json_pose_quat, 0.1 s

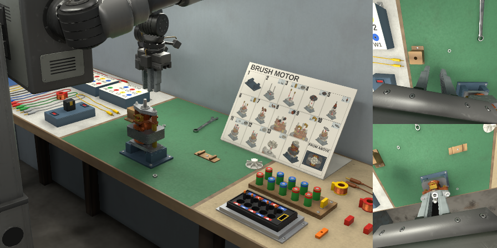R 414 -49 1122, 0 0 -100, 15 -99 0, 15. L 540 179 1032, 0 1 -100, -7 -100 -1, 26. Base. Camera -483 -1360 1678, 57 72 -40, 79 -61 1
{"right": {"position": [0.414, -0.049, 1.122], "rotation": [0.001, -0.997, -0.073, -0.002], "gripper": 0.015}, "left": {"position": [0.540, 0.179, 1.032], "rotation": [0.003, -0.999, 0.037, 0.000], "gripper": 0.026}, "base": [0.000, 0.000, 0.000]}

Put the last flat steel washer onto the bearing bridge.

{"right": {"position": [0.380, -0.020, 1.123], "rotation": [0.000, -0.997, -0.073, 0.001], "gripper": 0.012}, "left": {"position": [0.540, 0.180, 1.033]}}
